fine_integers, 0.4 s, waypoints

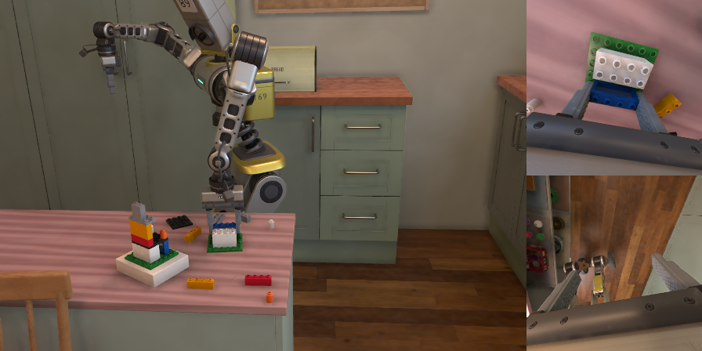R 389 -310 303, 0 0 -100, 0 -100 0, 110. L 167 459 35, 0 0 -100, 96 -27 0, 63. Base. Camera 484 1821 725, -28 -89 -36, -95 31 -3
38857,-30954,30347,-31409,9,-9,11000,16711,45942,3477,-25055,-18913,32,6276,0,0,0

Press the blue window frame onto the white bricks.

38864,-30954,30347,-31413,8,-3,11000,16715,45941,2093,-25063,-18926,44,5279,22,6,7
